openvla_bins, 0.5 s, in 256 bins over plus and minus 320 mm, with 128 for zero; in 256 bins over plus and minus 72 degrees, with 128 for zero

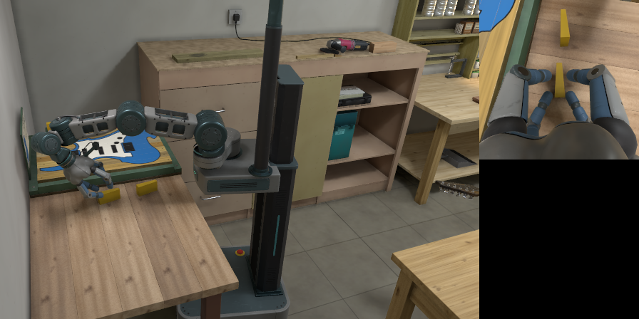R -489 96 1573, 47 56 68, -12 81 -58, 44, tips 0 -32 157, 32 0 157, 0 32 157, -32 0 157. Base. Camera 1770, 6 -87 -49

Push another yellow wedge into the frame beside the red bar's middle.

127 140 134 128 127 128 57 128 130 128 126 128 128 128 126 128 130 128 128 128 128 128
